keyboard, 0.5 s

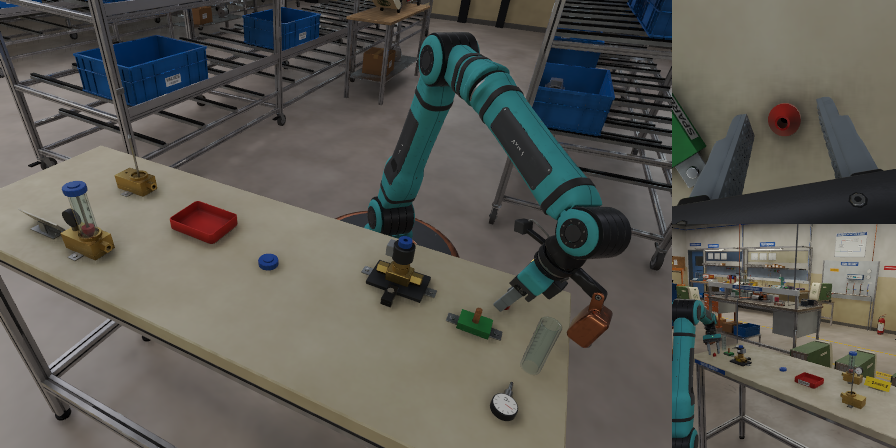R 375 595 622, -27 93 26, 71 0 70, 48. Base. Camera 620, 3 57 82, 100 -5 0

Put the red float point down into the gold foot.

> f2 x6
